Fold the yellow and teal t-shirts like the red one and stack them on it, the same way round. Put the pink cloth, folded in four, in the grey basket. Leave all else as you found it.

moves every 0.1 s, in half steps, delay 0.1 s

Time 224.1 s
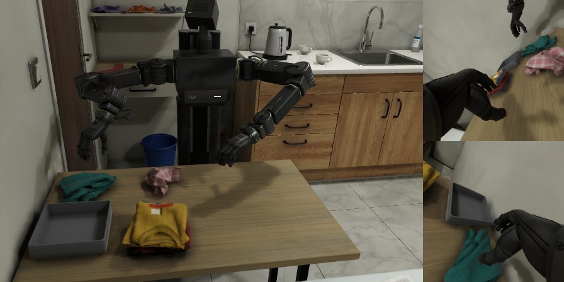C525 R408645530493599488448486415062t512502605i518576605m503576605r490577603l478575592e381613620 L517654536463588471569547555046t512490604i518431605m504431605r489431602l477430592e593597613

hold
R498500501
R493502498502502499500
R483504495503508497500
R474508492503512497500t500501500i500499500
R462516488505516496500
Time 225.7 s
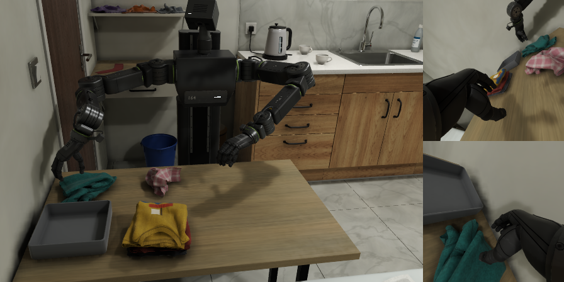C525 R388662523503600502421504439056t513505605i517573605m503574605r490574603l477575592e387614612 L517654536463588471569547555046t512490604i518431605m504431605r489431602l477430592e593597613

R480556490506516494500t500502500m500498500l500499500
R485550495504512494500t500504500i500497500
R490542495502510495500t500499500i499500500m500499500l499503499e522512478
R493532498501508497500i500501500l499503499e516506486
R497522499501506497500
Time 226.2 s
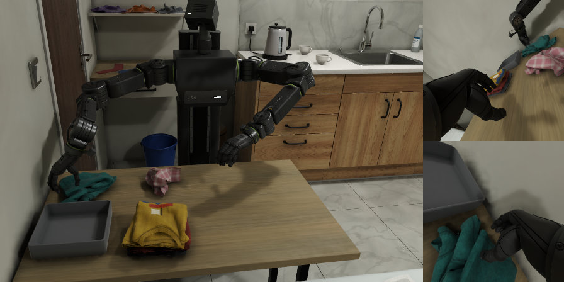C525 R384672521508600505415510448051t513508605i517571605m503572605r490573603l478571593e391618608 L517654536463588471569547555046t512490604i518431605m504431605r489431602l477430592e593597613

hold
hold
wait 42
R503498503t500502500i500497500m500498500r500498500l499502499
R503500503t500505500r500493500l499497499
R506502504t500502500i500498500m500498500r500499500l499503499
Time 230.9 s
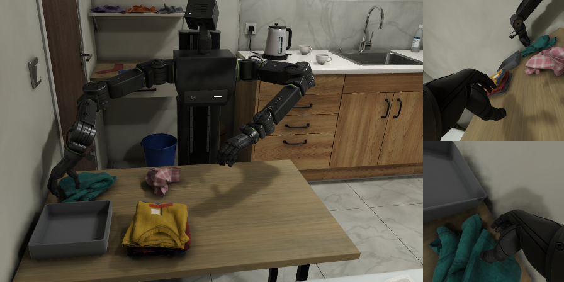C525 R384674521509599506415511449052t513507605i518571605m503571605r490572603l478571593e392618606 L517654536463588471569547555046t512490604i518431605m504431605r489431602l477430592e593597613

Rt500504500i500495500m500495500r500495500l500500499
R506500504t500504500m500495500l500499499
R505500502t500507500i500497500m500499500r500495500l500494500
R505500502t500501500i500498500m500498500r500498500l500500499
R505500502t500504500i500495500m500495500r500495500l500496500
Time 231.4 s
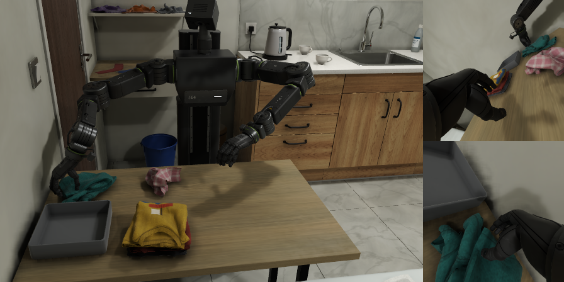C525 R385675521509599506415511449041t513513605i518566605m503566605r490566603l477568592e392619606 L517654536463588471569547555046t512490604i518431605m504431605r489431602l477430592e593597613

R506500504t500504500l500496500
Ri500495500m500495500r500494500l500495500
R506498504t500505500i500496500m500495500l500495500
R506498504499500503500t501508498i500496499m500497499r500495500l500493500
Rt502521494i500489497m500494498r500495500l500493500
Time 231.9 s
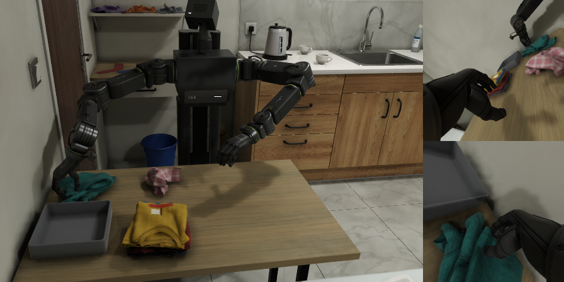C525 R385675521509599506415511449030t513518605i518560605m503560605r490559603l477563592e392619607 L517654536463588471569547555046t512490604i518431605m504431605r489431602l477430592e593597613

Rt503531488i499484495m500491497r500495500l500494500
R503496503499500503500i499486496
R505496502i500490497m500493499r500496499l500496500
R506496504497500503500t502515493i500488496m500494499r500496499l500496500
Rt502516493i500487496m500494499r500496500l500496500
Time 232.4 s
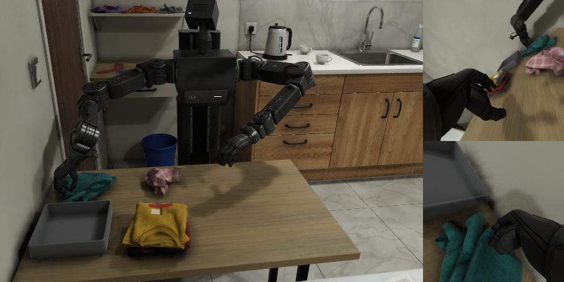C525 R386675521508600505414509449002t514538600i517551603m503552603r490553602l477554592e392619607 L517654536463588471569547555046t512490604i518431605m504431605r489431602l477430592e593597613

R504498505t502517492i499486495m500493498r500496500l500496500
R505496502499500503500t502517491i499485495r500496500
Rt502518490i499484494m501492497r500496500l500497500
R503496503t502517491
Rt502516492i498485495m501493498l500498500
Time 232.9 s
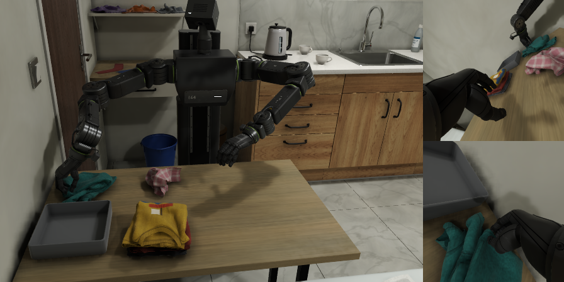C525 R387675521506600504414507449000t514538601i518550605m503550604r490547602l477549592e392619607 L517654536463588471569547555046t512490604i518431605m504431605r489431602l477430592e593597613

R501498504t501518491i498484494r500498500
Rt502520489i498483493m500492497l500498500
Rt502521489i499482493m500492497
Rm500491496r500499500
Rt503522488r500499500l500499500
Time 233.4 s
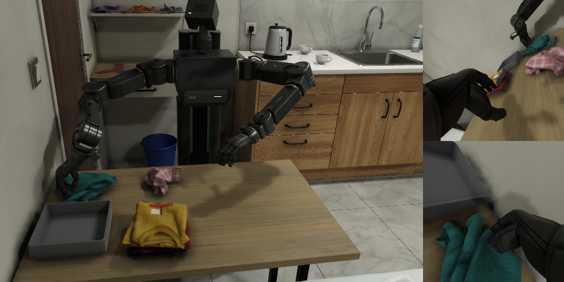C525 R387675522506600504414507449000t514537601i517550605m503549605r490544602l476546592e391619607 L517654536463588471569547555046t512490604i518431605m504431605r489431602l477430592e593597613

Ri501481492m501491496r500498500l500498500
Rt504523488
hold
hold
R503492503498498501500t504523487
R504482505499496503500
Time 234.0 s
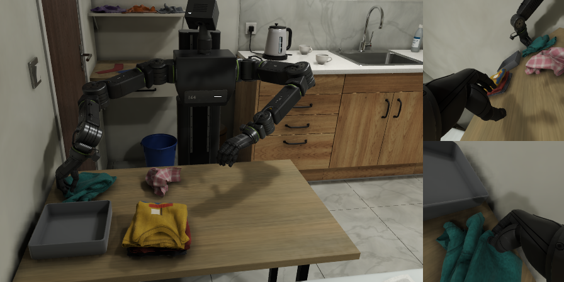C525 R387675522506600504414507449000t513537602i514550606m504548605r490543603l476544592e391619607 L517654536463588471569547555046t512490604i518431605m504431605r489431602l477430592e593597613

R507466508496494506500i503480492m500490496
R512450511493490509500
R516432516489484512500r500499500
R521414518489480517500t503524486l501499500
R525400523486476520500i501480491r500499500
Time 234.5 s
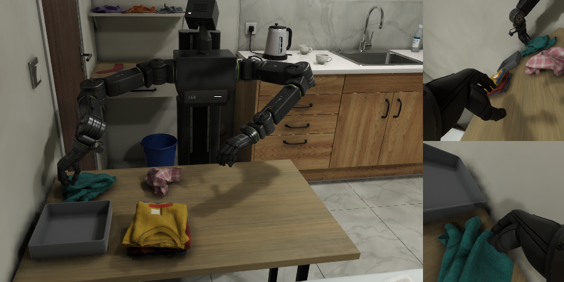C525 R388667523501600500418500443000t514537602i516550606m503547606r490542603l476544592e389617610 L517654536463588471569547555046t512490604i518431605m504431605r489431602l477430592e593597613

R528390524482474521500
R531388527479472520500e466462542
R531388529478472521500e468462543
R532392531475472519500
R532394531475472519500
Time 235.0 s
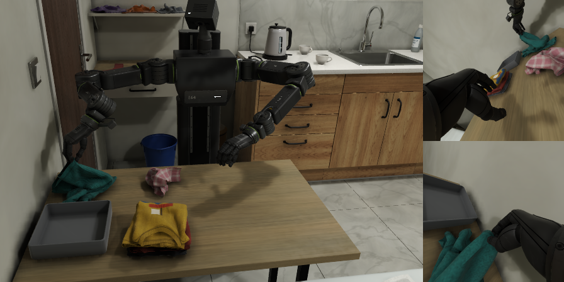C525 R393646527488598486430481431000t513537602i514550606m503547606r490542603l477543592e382610618 L517654536463588471569547555046t512490604i518431605m504431605r489431602l477430592e593597613

R532396531475472519500
R532396531475472519500
R531394529473472520500
R533394527473472520500
R531392523473472520500
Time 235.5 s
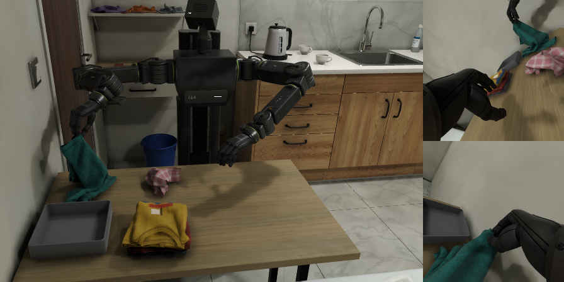C525 R399626532480592466448460424000t513538602i513550606m503547606r490542603l477543592e377607626 L517654536463588471569547555046t512490604i518431605m504431605r489431602l477430592e593597613

R529390517472472518500t503524487
R526388514470474517500
R524384513467476516500
R523382511466476512500i503479491m501490495r500499500
R520378510466476512500
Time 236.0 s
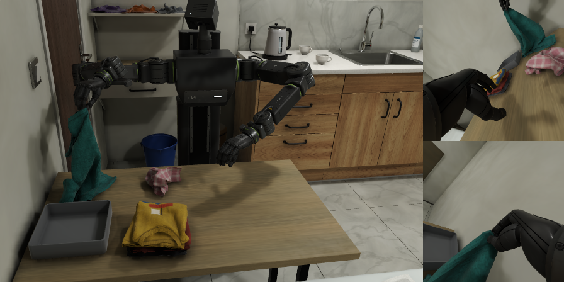C525 R404604534477580445468441426000t513538602i513550606m503548606r490542603l477543592e375605632 L517654536463588471569547555046t512490604i518431605m504431605r489431602l477430592e593597613

R520378510465476510500i502478491l500499500
R518376511465478510500
R518376511463478511500
R520376510463478511500t501524486m500490495
R522378509465478510500e503486497
